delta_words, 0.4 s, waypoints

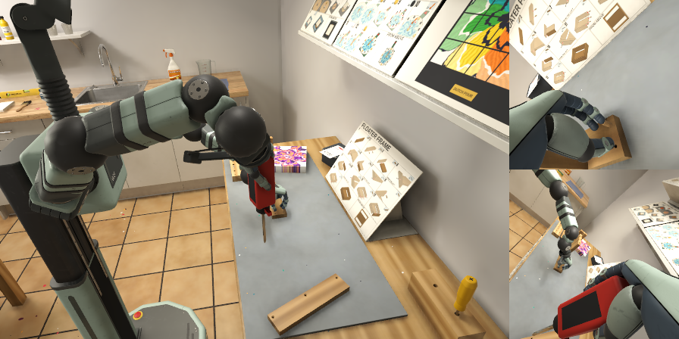R -22 342 518, 1 99 15, 20 -15 97, 25, tips -17 18 97, 18 51 103, 7 60 105, -12 61 101. L 43 760 948, 2 100 0, -88 2 -47, 19, tips 13 -23 105, 20 -54 105, 5 -55 105, -8 -34 55. Base. Camera 816, -3 53 85, 100 7 0

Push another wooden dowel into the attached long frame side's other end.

R right 3 away 1 tipaway 0 close 15t524546483i498479489m498486495r502490498 L left 3 up 25 near 3 tipleft 2 open 4t500501500i501494502m500499500r500500499 B500500500
